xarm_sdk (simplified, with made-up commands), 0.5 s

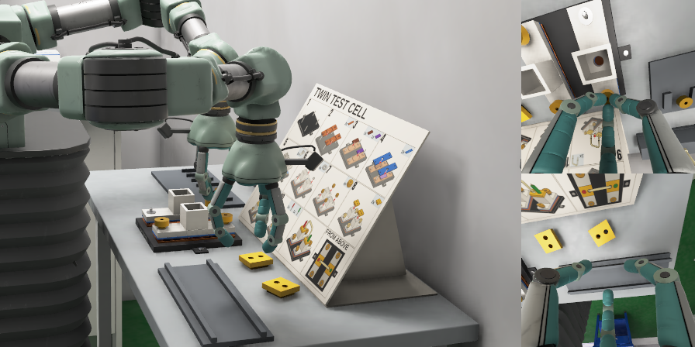R 411 -380 100, 0 1 -100, -61 -79 -1, 55, tips 0 -35 146, 31 17 147, -31 18 147. L 447 -33 66, -1 0 -100, -29 96 0, 7, tips 0 11 147, 10 -6 147, -10 -6 147. Base. Camera 10 -1537 535, 32 91 -27, 95 -32 4
right.set_servo_cartesian([411.1, -379.6, 99.5, -179.7, 0.1, -37.9])
right.set_gripper_position(327)
right.move_thumb(0.0, -35.3, 146.4)
right.move_index(30.6, 17.4, 146.7)
right.move_middle(-30.9, 17.8, 146.8)
left.set_servo_cartesian([447.2, -33.4, 66.1, 179.8, -0.3, -163.2])
left.set_gripper_position(39)
left.move_thumb(0.0, 10.7, 146.7)
left.move_index(10.2, -5.5, 146.7)
left.move_middle(-10.1, -5.7, 146.7)
base.move(0.0, 0.0, 0.0)

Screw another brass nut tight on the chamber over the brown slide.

right.set_servo_cartesian([411.3, -379.5, 99.6, -179.7, 0.1, -37.8])
right.set_gripper_position(331)
right.move_thumb(0.0, -35.3, 146.9)
right.move_index(30.3, 17.3, 147.0)
right.move_middle(-30.8, 17.6, 147.3)
left.set_servo_cartesian([447.0, -33.1, 58.1, 179.6, -0.3, -152.2])
left.move_thumb(0.0, 10.4, 145.9)
left.move_index(10.3, -6.0, 147.3)
left.move_middle(-9.9, -5.5, 146.6)
